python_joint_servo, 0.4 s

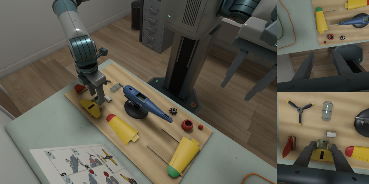R joints 90 21 -98 90 -90 82 -110, 635 -61 850, 0 0 -100, 0 100 0, 54. L joints 131 65 -106 119 -65 101 -126, 454 368 1105, 0 0 -100, 0 -100 0, 54. Torso joints 644. Base. Camera 833 349 1427, -47 -40 -79, -67 74 2
right.servo_j([1.575, 0.364, -1.708, 1.573, -1.572, 1.436, -1.928])
right.gripper.move(0.054)
left.servo_j([2.283, 1.138, -1.842, 2.079, -1.127, 1.760, -2.197])
left.gripper.move(0.054)
torso.move(0.644)
base.move(0.000, 0.000, 0.000)

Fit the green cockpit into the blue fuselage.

right.servo_j([1.567, 0.367, -1.709, 1.574, -1.577, 1.429, -1.929])
